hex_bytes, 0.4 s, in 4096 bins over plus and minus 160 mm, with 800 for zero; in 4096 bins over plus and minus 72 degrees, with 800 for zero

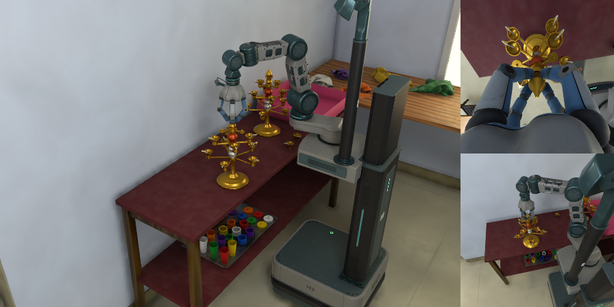R 7 943 1897, 0 100 1, 100 0 -2, 24, tips 0 -21 158, 21 0 157, 0 22 158, -23 0 157. Base. Camera 1273, 0 51 86, 100 0 0

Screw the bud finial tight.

7FD7FB8087FA7FCD3DF588008597CD7668007AD8007677AB8DA8007B2800800800
